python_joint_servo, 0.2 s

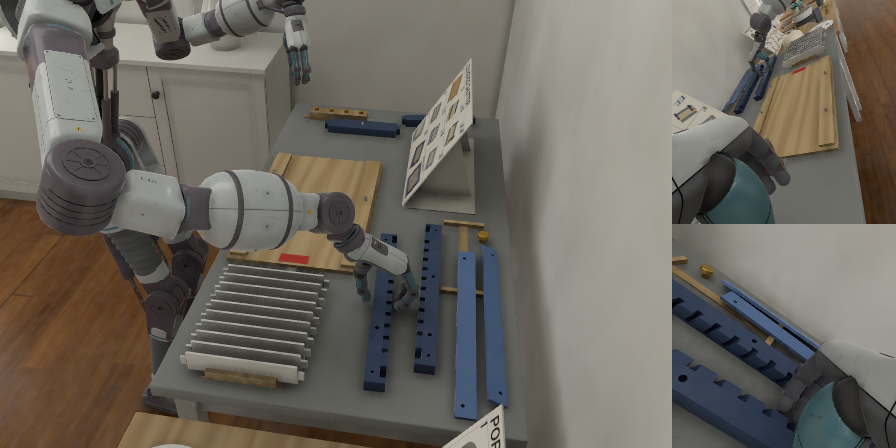R joints 66 60 -83 96 39 -43 55, 701 -356 835, 0 0 -100, 100 3 0, 49, tips 21 23 153, 30 93 155, 6 93 154. L joints -14 40 35 128 84 -94 -51, 344 430 987, 0 -1 -100, -47 89 -1, 55, tips 22 -20 153, 30 -95 155, 6 -96 154. Torso joints 555. Base. Camera 757 -1329 1736, -13 80 -59, 99 16 0
right.servo_j([1.154, 1.047, -1.445, 1.669, 0.681, -0.747, 0.952])
right.gripper.move(0.049)
right.move_thumb(0.021, 0.023, 0.153)
right.move_index(0.030, 0.093, 0.155)
right.move_middle(0.006, 0.093, 0.154)
left.servo_j([-0.236, 0.705, 0.613, 2.227, 1.474, -1.643, -0.882])
left.gripper.move(0.055)
left.move_thumb(0.022, -0.020, 0.153)
left.move_index(0.030, -0.095, 0.155)
left.move_middle(0.006, -0.096, 0.154)
torso.move(0.555)
base.move(0.000, 0.000, 0.000)

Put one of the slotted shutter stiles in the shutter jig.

right.servo_j([1.141, 1.040, -1.444, 1.657, 0.666, -0.736, 0.959])
right.move_index(0.030, 0.093, 0.154)
right.move_middle(0.006, 0.092, 0.154)
left.servo_j([-0.237, 0.705, 0.614, 2.228, 1.474, -1.643, -0.882])
